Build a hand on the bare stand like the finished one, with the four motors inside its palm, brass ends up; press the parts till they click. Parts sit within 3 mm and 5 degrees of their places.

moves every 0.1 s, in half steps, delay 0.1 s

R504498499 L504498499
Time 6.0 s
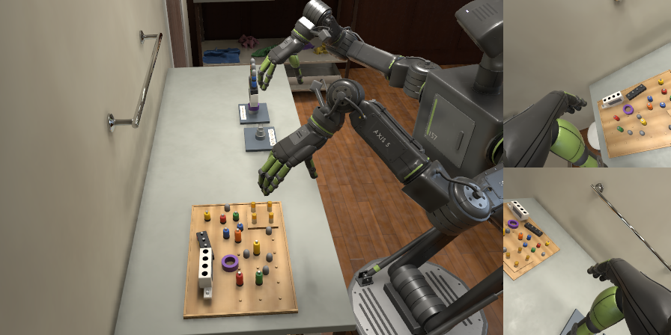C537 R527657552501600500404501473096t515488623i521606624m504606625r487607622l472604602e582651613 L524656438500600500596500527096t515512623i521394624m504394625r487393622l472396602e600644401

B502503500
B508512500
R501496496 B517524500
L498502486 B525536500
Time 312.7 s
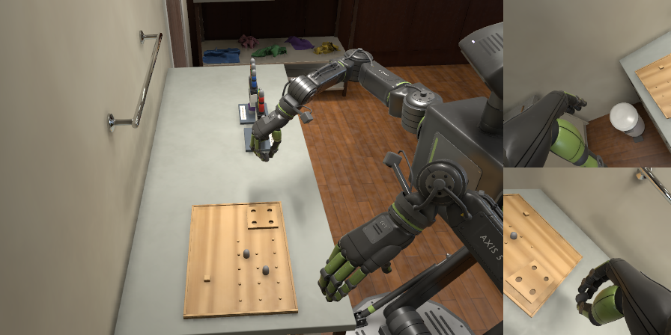C537 R514696519500600501402500479009t515533624i524557625m506556624r490542556l478542551e589655580 L548656371501600500596499527096t515512623i521394624m504394625r487393622l472396602e617644328

R500454597500506500500
R500456597500506500500
R498456598e536502511
R498458598502504500500t502515495i498491497r500501500
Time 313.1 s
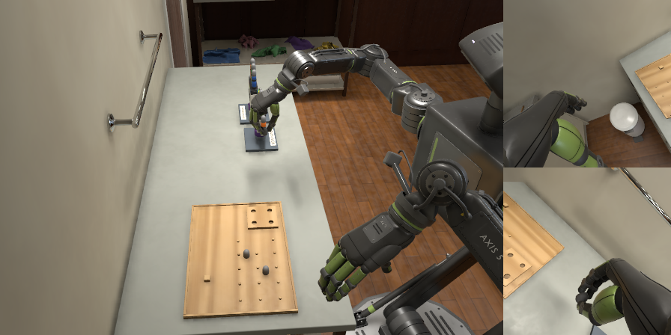C537 R513685543500600501402500482009t515533624i524557625m506556624r490542556l478542551e602653584 L548656371500600500596500527096t515512623i521394624m504394625r487393622l472396602e617644328

R499460599500506500500t502514496i498492497
R501462599500506500500t502515496
R501464601502506501500i497491497
R499466601502506501500t502517494i497490496m499493497
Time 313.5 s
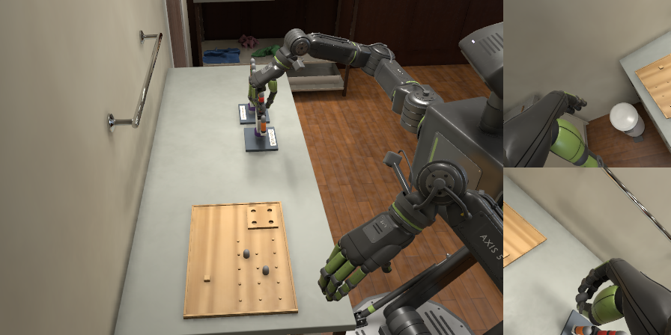C537 R513678562500600500401500486008t515533624i524557625m506556624r490543556l478542551e606653584 L548656371500600500596500527096t515512623i521394624m504394625r487393622l472396602e617644328

R499470601500506500500t502515495i498491497m499494498
R499474601500506500500t502517494i498490496m499493497
R498482598t503518493i498488495
R498494589502504500500t503519493m500492496
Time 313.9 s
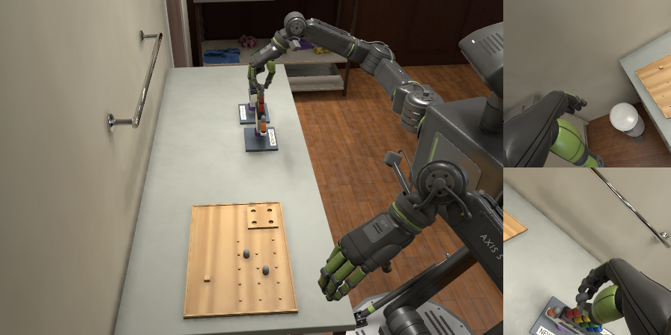C537 R512673584500600500401500490008t515533624i524558625m505555625r490543556l478542551e606653584 L548656372500600500596500527096t515512623i521394624m504394625r487393622l472396602e617644328

R501512560502504500500
R501524529
R502518510t503516495i497490496m500494497
Rt502513496i497492497m500495498
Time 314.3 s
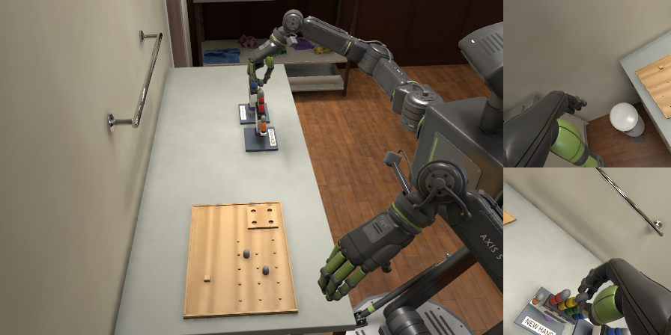C537 R512676596500600501400500491008t515533624i525557625m506555625r490543556l478542551e604653584 L548656372500600500596500527096t515512623i521394624m504394625r487393622l472396602e617644328

hold
hold
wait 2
R501498498
R501498496
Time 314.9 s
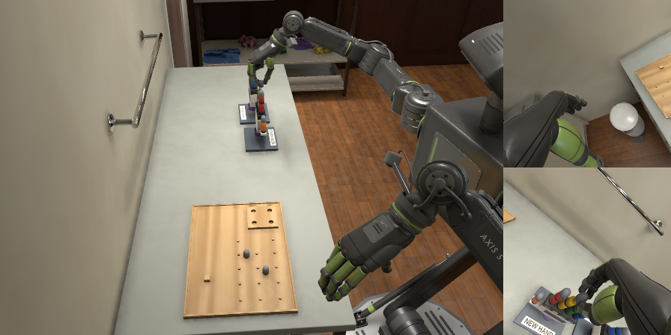C537 R512676596500600501400500492008t515533624i523558625m506555625r490543556l478542551e605653584 L548656371500600500596500527096t515512623i521394624m504394625r487393622l472396602e617644328

hold
hold
hold
R502502500
R500508500
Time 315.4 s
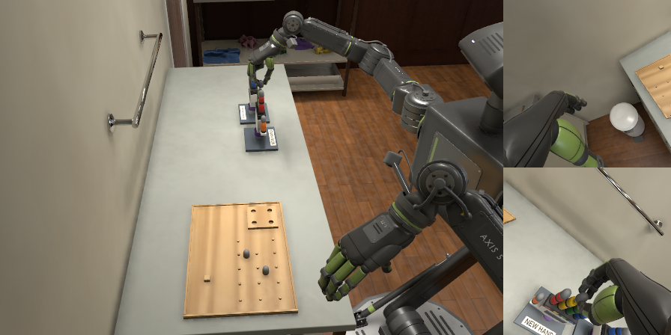C537 R512676595500600501400500492008t515533624i523558625m506555625r490543556l478542551e605653584 L548656371500600500596500527096t515512623i521394624m504394625r487393622l472396602e617644328

R500510498
R501508498e502506501
R501504498e502508501
R501504498
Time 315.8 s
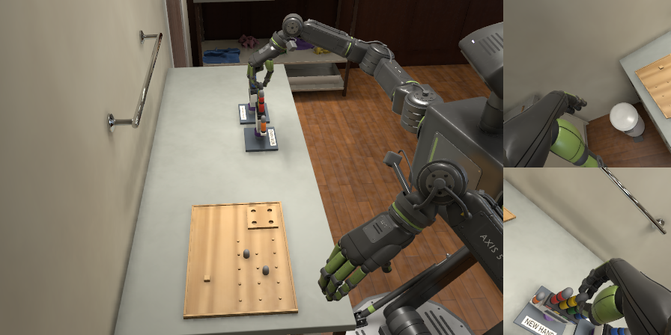C537 R512679596500600501400500492008t515533624i523558625m506555625r490543556l478542551e606653584 L548656371500600500596500527096t515512623i521394624m504394625r487393622l472396602e617644328

R501506498t501513496
R502506500t501514495i498490496
Rt502516495i498489496m500494497
Rt502519494m500493497
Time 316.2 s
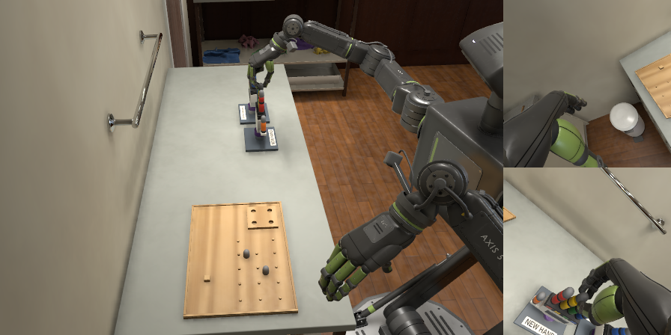C537 R512679595499600501400499492008t514533624i523557625m506555625r490543556l478542551e606654584 L548656371500600500596500527096t515512623i521394624m504394625r487393622l472396602e617644328

Rt502520493i498488495m499493496
hold
R502506500t502521492i498487495m499492496
R502512500t503523491i497487495m500491496
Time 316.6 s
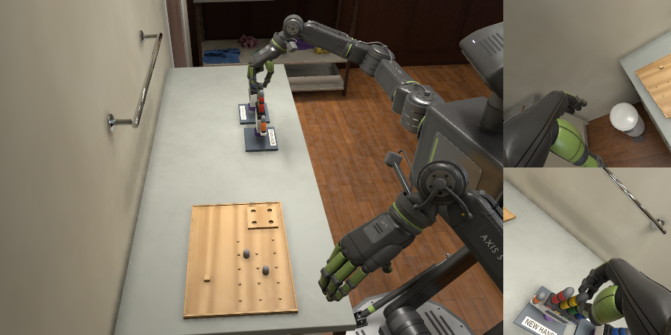C537 R512679595499600501400499492008t514533624i524557625m505555624r490543556l478542551e606654584 L548656371500600500596500527096t515512623i521394624m504394625r487393622l472396602e617644328

R502520501
R502526501
R503530503
R501536506t504524491i498488496m500490495
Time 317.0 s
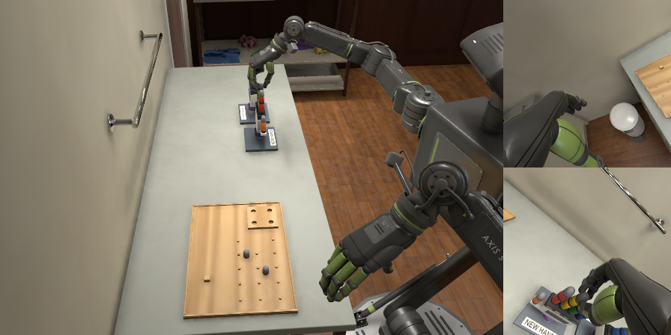C537 R512680595498600501400498492007t514534624i523557625m506555624r490543556l478542551e607654584 L548656371500600500596500527096t515512623i521394624m504394625r487393622l472396602e617644328

R502540508
hold
hold
R501524504
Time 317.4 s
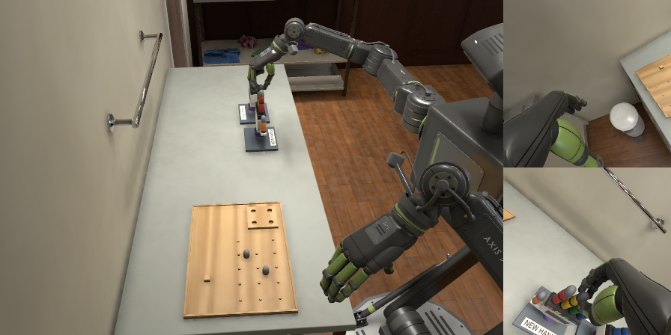C537 R512681596497600501400497492007t515534624i524557625m507555624r490543556l478542551e607654584 L549656371500600500596500527096t515512623i521394624m504394625r487393622l472396602e617644328

R500516502
R500510500
R500504498
R500504498
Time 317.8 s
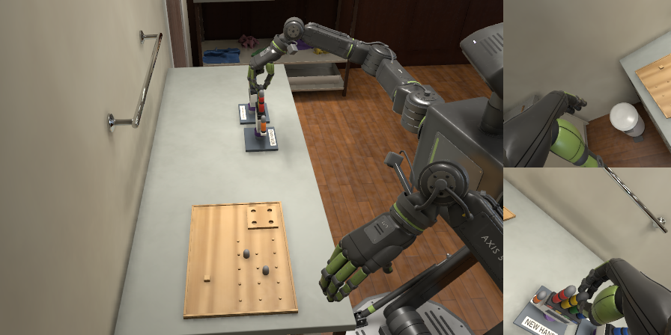C537 R512681596499600501400499492008t515534624i524558625m507556624r490543556l478542551e607654584 L548656371500600500596500527096t515512623i521394624m504394625r487393622l472396602e617644328

hold
hold
R500498498
R500494498
R500494498
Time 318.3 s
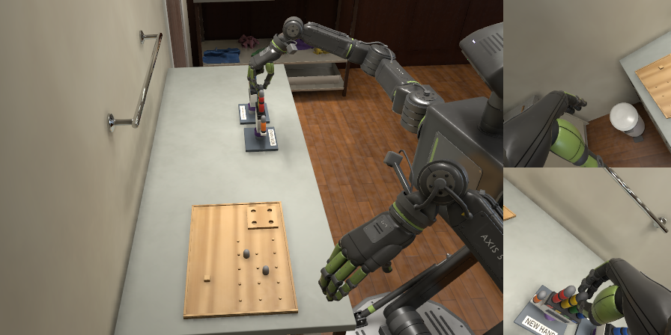C537 R512681596500600501400500492008t515534624i524558626m507556624r490543556l478542551e606654584 L548656371500600500596500527096t515512623i521394624m504394625r487393622l472396602e617644328

Rt502517494i498491497m499493497
Rt502519493i497490496m499492496
Rt502522492i497489496m499491496
Rt502518494i498491497m499493497
Rt501506498i500497499m500498499
Rt500499500i501501500m500501500
Rt500497500i500504500m501504500
Rt500496500i500505500m500505500
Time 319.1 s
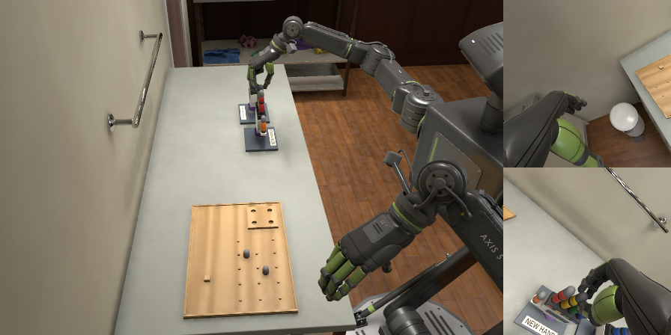C537 R512681596500600501400500492011t515532624i525559626m506556625r490543556l478542551e606653584 L548656372500600500596500527096t515512623i521394624m504394625r487393622l472396602e617644328

Rt500491500i500512500m500514500r500498503l500499504
Ri499509500m500511500r500498506l500499503
Rt500496500i499505500m500507500r500499504l501498506
Rr500500502l500499503
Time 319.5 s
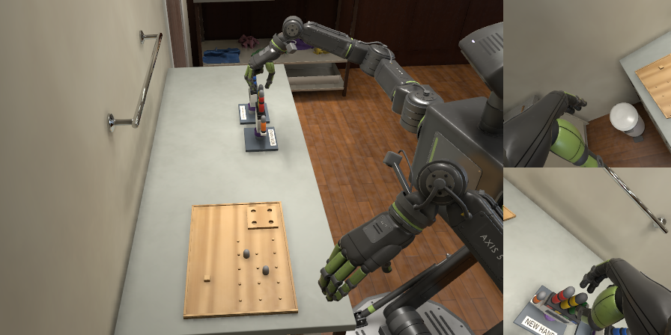C537 R512680596500600501400500492030t515523624i524569626m507569625r490541560l478541554e606653584 L548656371500600500596500527096t515512623i521394624m504394625r487393622l472396602e617644328

Rt500502500r500500502l500500503
Rl500500502
Rr500500502
Rr500500502
Rr500500502l501500501
Rr500500502
R501494498
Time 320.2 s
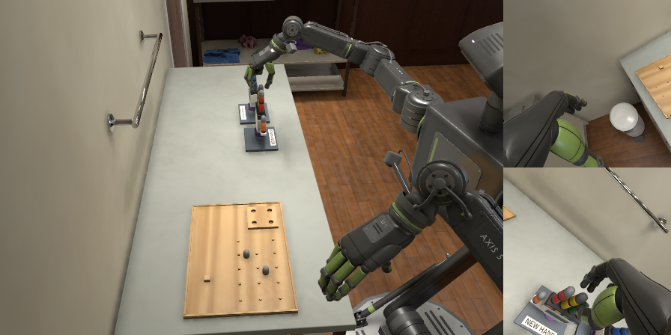C537 R512680596500600501400500492029t515525624i524569626m506569625r490541564l478540559e606653584 L548656371500600500596500527096t515512623i521394624m504394625r487393622l472396602e617644328

R503482495r500499501l500500501
R501470489r500499501
R500470461500498500500
R501478430500496500500t500499500i500501500m500501501
